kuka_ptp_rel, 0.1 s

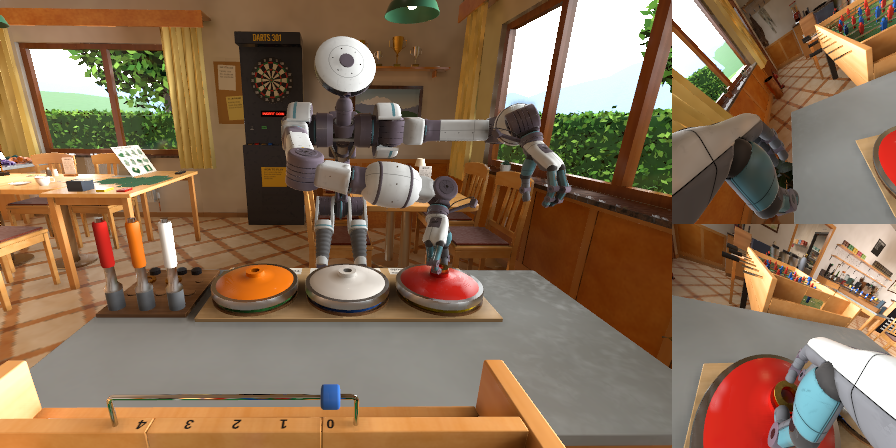R joints 107 -5 -98 86 -138 99 -50, 683 281 91, 10 12 -99, 82 -57 2, 25, tips 25 27 133, 25 88 136, 9 55 79. L joints 113 93 -78 116 66 -68 47, 623 572 302, -1 1 -100, -94 -34 1, 50, tips 22 -23 153, 30 -93 154, 6 -93 154. Torso joints 406. Base. Camera 1563 -42 505, -96 1 -29, 1 100 1

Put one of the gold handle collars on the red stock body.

R: PTP_REL {A1 -0.12, A2 -0.12, A3 -0.11, A4 -0.40, A5 -0.10, A6 -0.25, A7 -0.11}
R: GRIP(24.7)
R: SET_thumb({thumb_x 0.1, thumb_y -3.0, thumb_z 0.1})
R: SET_index({index_x 0.0, index_y 3.0, index_z 0.0})
R: SET_middle({middle_x 0.0, middle_y 0.0, middle_z 1.7})
L: PTP_REL {A1 -0.01, A2 -0.02, A3 -0.01, A4 -0.09, A5 0.04, A6 0.05, A7 -0.06}
